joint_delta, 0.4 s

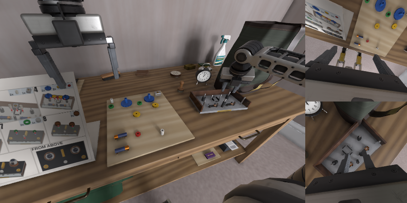R joints 84 91 -77 98 69 -88 55, 392 -577 886, 19 -36 -92, -75 -65 10, 37. L joints 125 12 -94 81 -56 99 -110, 403 5 1058, 0 0 -100, 0 -100 0, 110. Torso joints 289. Base. Head -24 38. Camera 119 -35 1175, 72 -32 -62, -41 -91 0

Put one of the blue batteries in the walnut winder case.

R473571503486370552645508 B500500500
